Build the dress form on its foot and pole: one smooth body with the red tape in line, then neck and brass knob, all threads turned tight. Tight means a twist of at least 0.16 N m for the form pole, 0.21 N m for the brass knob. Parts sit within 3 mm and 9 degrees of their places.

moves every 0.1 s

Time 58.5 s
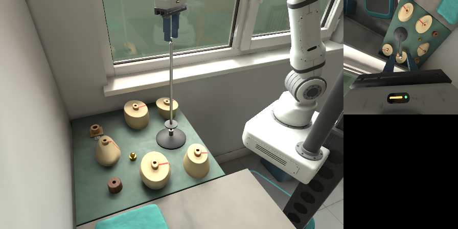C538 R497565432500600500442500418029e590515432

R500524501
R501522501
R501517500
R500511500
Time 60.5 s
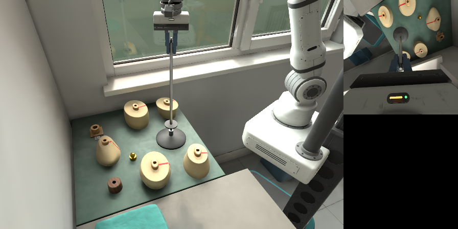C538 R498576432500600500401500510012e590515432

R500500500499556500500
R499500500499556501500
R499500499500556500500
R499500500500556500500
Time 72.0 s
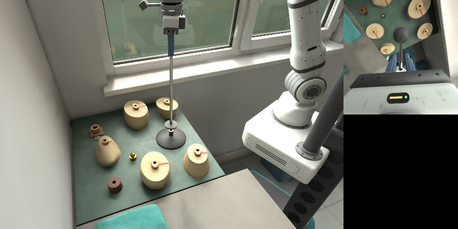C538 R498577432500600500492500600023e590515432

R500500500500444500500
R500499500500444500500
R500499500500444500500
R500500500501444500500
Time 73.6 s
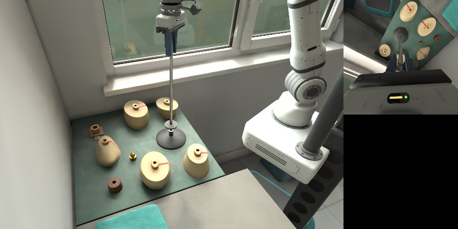C538 R498577432500600500450500413023e590515432

hold
hold
hold
hold
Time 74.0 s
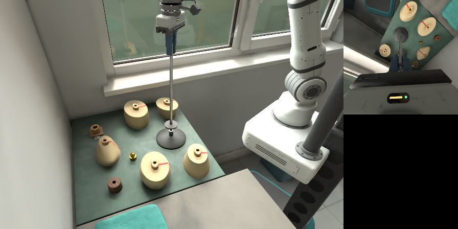C538 R498577432500600500450500414012e590515432

hold
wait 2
R500500500500523500500
R500500500500546500500
R500500500500555500500
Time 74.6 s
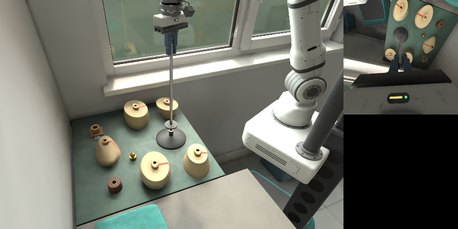C538 R498577432500600500418500443012e590515432

R500500500500555500500
R500500500500556500500
R500500500500556500500
R500500500500556500500
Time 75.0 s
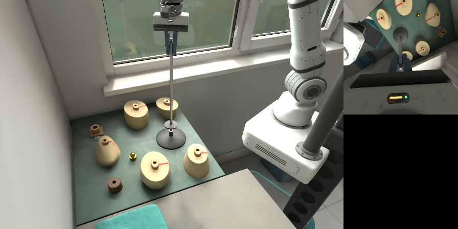C538 R498577432500600500402500521012e590515432

R499500500500556500500
R499500500500556500500
R499500500500556500500
R499500500500556500500
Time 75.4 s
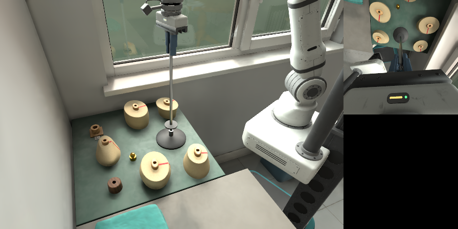C538 R498577432501600500441500581012e590515432

R499500500500556501500
R499500500500556501500
R499500500500556500500
R499500500500556500500
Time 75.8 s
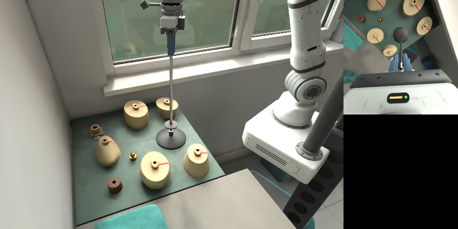C538 R498577432501600500530500595012e590515432

R499500500500556500500
R500500500500556501500
R499500501500556501500
R499500501500556500500
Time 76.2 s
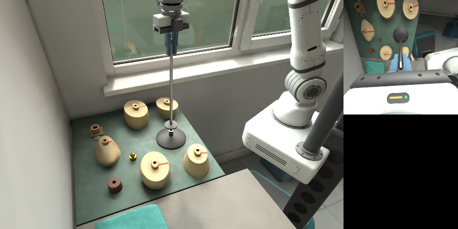C538 R498577432500600500591500542012e590515432

R499500501500556500500
R500500501500556500500
R500500501500556500500
R500500501500556500500
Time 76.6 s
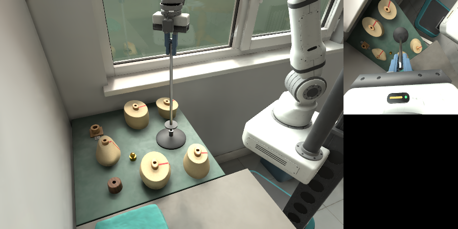C538 R498577432500600500592500462012e590515432

R500500501500556500500
R500500501500556500500
R500500501500554500500
R500500501500543500500
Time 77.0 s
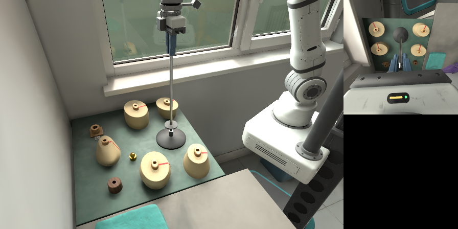C538 R498577432500600500544500410012e590515432

R500500501500529500511
R500500501500514500500
hold
R500499500500501501500
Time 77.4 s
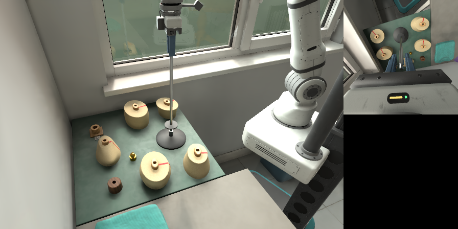C538 R497577432501600500519500402023e590515432

R500499499500497501500
R501500499500477500500
R500500500500456500500
R500500500500446500500
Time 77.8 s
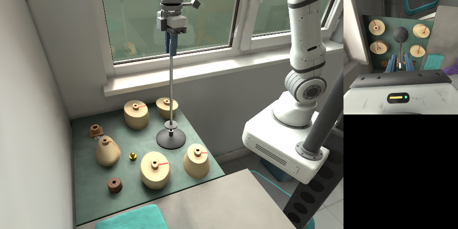C538 R497577432500600500558500419023e591515432

R500499500500444500500
R500500500500444500500
R500500500500444500500
R500500500500444500500
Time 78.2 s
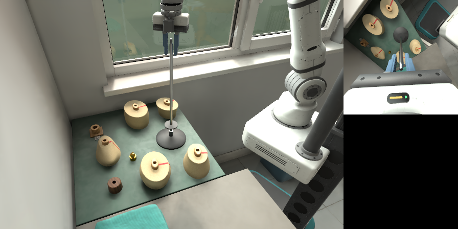C538 R498577432500600500598500478023e590515432

R500499500500444500500
R500500500501444500500
R500500500501444500500
R501500500500444500500
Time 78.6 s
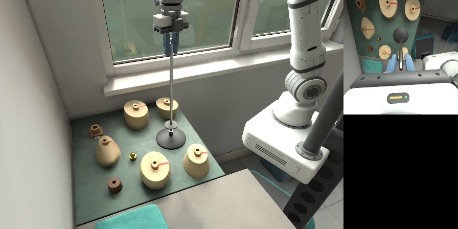C538 R497577432500600500576500565023e590515432

R500500500500444500500
R500500500500444500500
R500500500500444500500
R500499500500444500500
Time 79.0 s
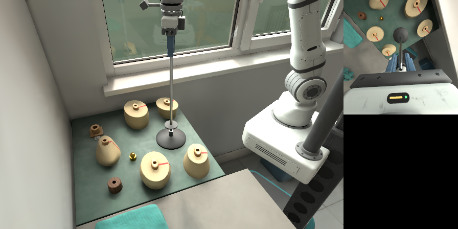C538 R498577432500600500513500599023e591515432

R500499500500444500500
R500500500500444500500
R500500500500444500500
R500500500501444500500
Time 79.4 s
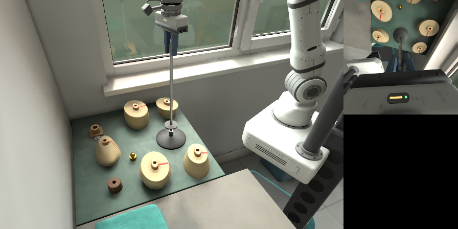C538 R497577432500600499435501576023e590515432

R500500500501444500500
R501500500500444500500
R500500500500444500500
R500500500500444500500
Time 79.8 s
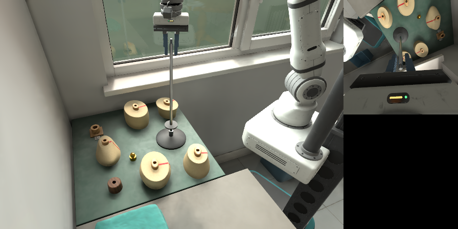C538 R498577432500600500400500493023e590515432

R500500500500444500500
R500500500500444500500
R500499500500447500500
R500499500500458500500
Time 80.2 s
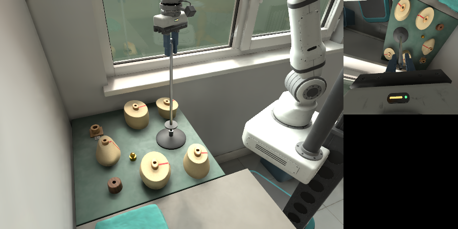C538 R497577432500600500435500424023e590515432

R500500500500472500500
R501500500500485500500
hold
hold
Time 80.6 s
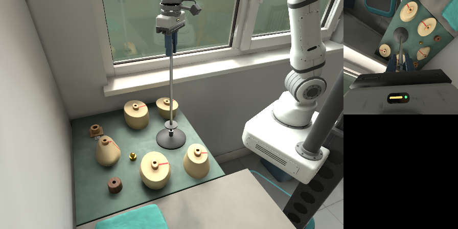C538 R498577432501600500450500413023e590515432

R500500500500501501477
hold
R500500500500500500500
hold
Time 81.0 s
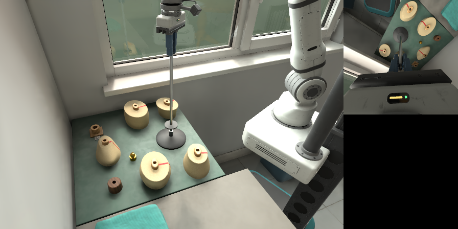C538 R498577432500600500450500413012e591515432

hold
hold
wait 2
R500500500500523500500
R500500500500546500500
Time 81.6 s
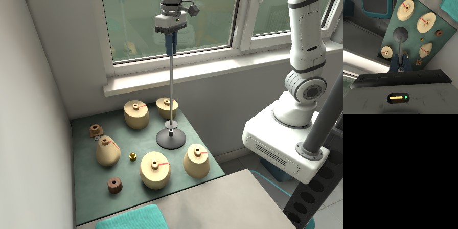C538 R498577432500600500439500420012e591515432

R500500500500555500500
R500500500499556500500
R500500500499556500500
R500500500499556500500
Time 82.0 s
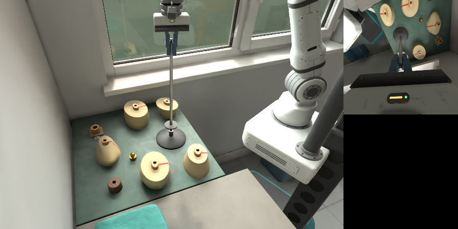C538 R498577432500600500400500490012e591515432

R499500500500556500500
R499500500500556500500
R500500500500556501500
R500500500500556501500
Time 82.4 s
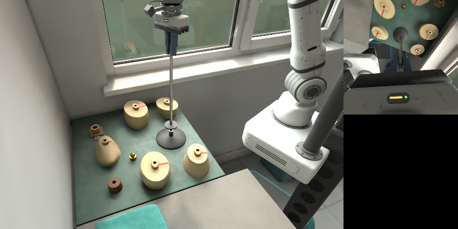C538 R498577432500600500433500574012e590515432

R499500500500556500500
R499500500500556501500
R500500500500556501500
R499500501500556501500
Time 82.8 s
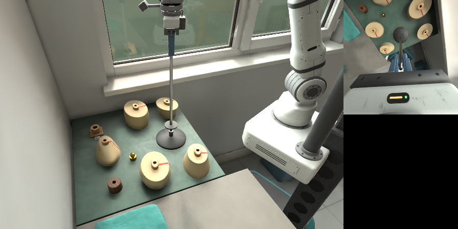C538 R498577432501600500510500600012e590515432

R499500501500556501500
R499500500500556501500
R499500500500556500500
R500500501500556500500
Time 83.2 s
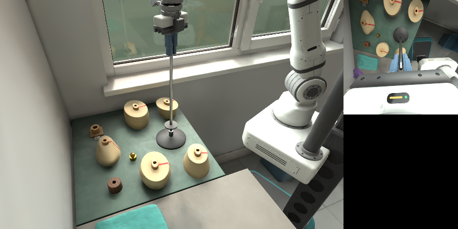C538 R498577432500600500573500568012e590515432

R500500501500557500500
R500500500500557500500
R499500500500556500500
R500500501500556500500
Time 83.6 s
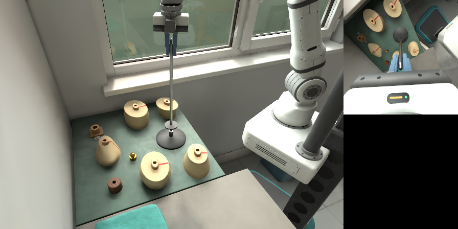C538 R498578432501600500598500481012e590515432

R500500501500556500500
R500500500500556500500
R500500500500556500500
R500500501500553500500
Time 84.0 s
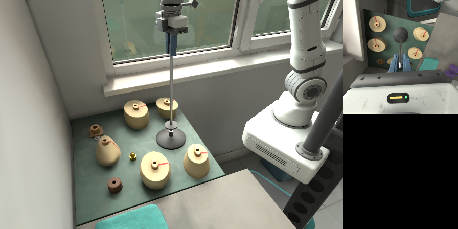C538 R498578432500600500552500415012e590515432

R500500501500542500500
R500500500500529500511
R500500500500515500500
hold
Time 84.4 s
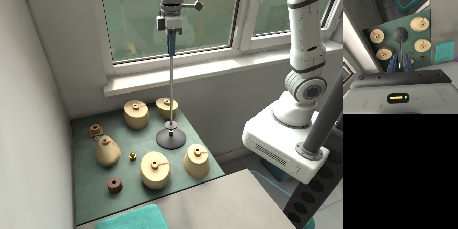C538 R498578432500600500519500402021e590515432

hold
R500500500500496500500
R500499500500477500500
R500499500500456500500
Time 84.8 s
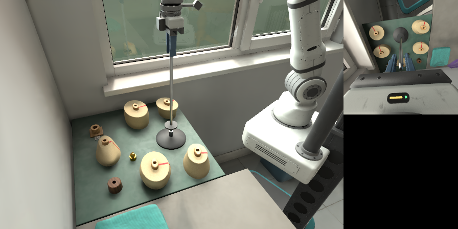C538 R498578432500600500532500405023e590515432

R500500500500446500500
R500500500500444500500
R500500500500444500500
R500500500500444500500
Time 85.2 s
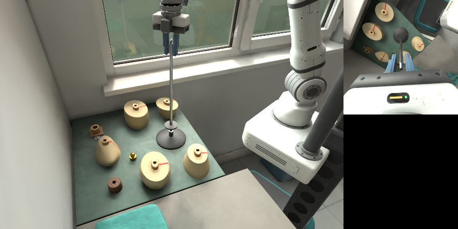C538 R498578432500600500595500468023e590515432

R500500500500444500500
R500500500500444500500
R500500500500444500500
R500499500500444500500
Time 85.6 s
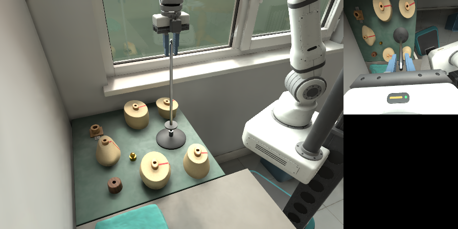C538 R498578432500600500587500549023e590515432

R500499500500444500500
R500500500500444500500
R500500500500444500500
R500500500500444500500
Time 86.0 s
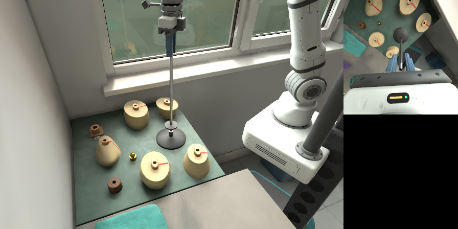C538 R497578432500600500523500597023e590515432

R500500500500444500500
R501500500500444500500
R500500500500444500500
R500499500500444500500
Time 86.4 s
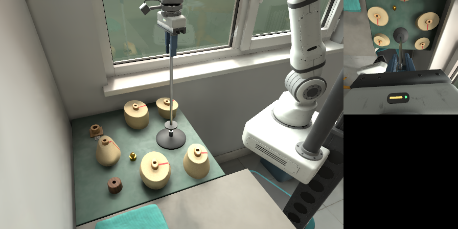C538 R498578432500600500444501583023e590515432

R500500500501444500500
R500500500501444500500
R500500500500444500500
R500500500500444500500
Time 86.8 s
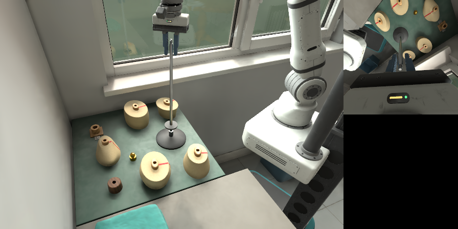C538 R497578432500600500403500524023e590515432

R500500500500444500500
R501499500500444500500
R500499500500444500500
R500500500500447500500
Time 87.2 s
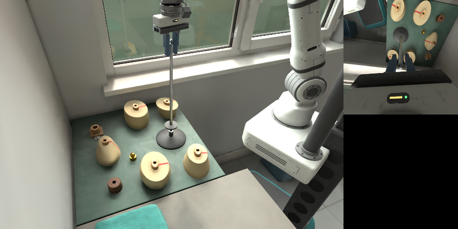C538 R497577432500600500423500437023e590515432

R500500500500458500500
R500500500500472500500
R500500500500486500500
R500500500500495500500
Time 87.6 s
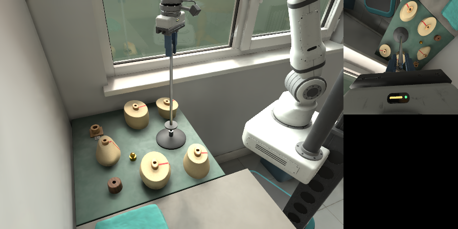C538 R497578432500600500450500413023e590515432

hold
R501500500500500500478
hold
R500499500
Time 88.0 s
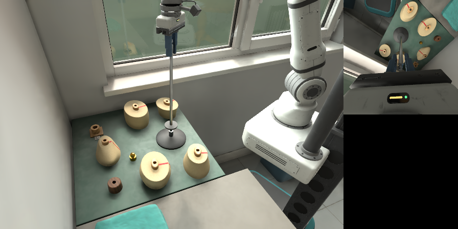C538 R498578432501600500450500413017e590515432

hold
hold
hold
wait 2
R500500500500524500500
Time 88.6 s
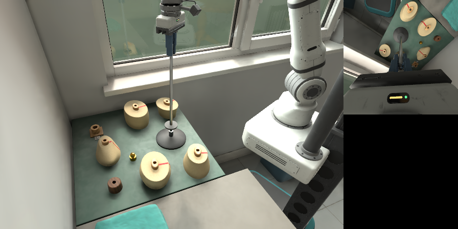C538 R498578432500600500447500415012e590515432

R500500500500547500500
R500500500500555500500
R500500500500555501500
R500500500500556501500
